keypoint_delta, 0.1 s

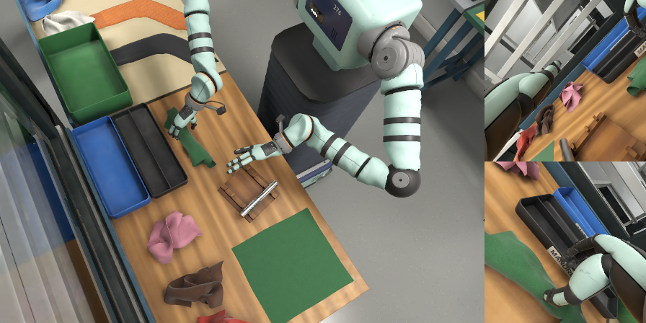R -97 1077 577, 0 100 0, -79 0 -61, 48, tips 13 9 105, 18 69 105, 3 69 106. L 104 1021 442, -37 91 -19, 79 41 45, 25, tips 47 -87 62, 22 -121 82, 4 -129 85. Base. Camera 1938, 8 91 40, 100 -8 0

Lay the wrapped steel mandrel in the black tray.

R500501501503500502496500496t500500500i500501500m500501500 L500500500496498498503502502t501500500i500501501m500500500 B500500500
